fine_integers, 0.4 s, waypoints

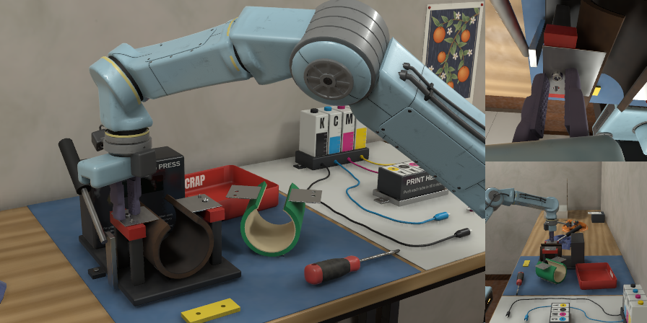R 473 450 126, -1 0 -100, 35 -94 0, 18. Camera -409 760 497, 83 -47 -31, -49 -87 0
47345,44990,12620,-30891,-5539,138,1773

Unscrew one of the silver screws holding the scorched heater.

47204,45167,12496,-31202,-3586,92,0
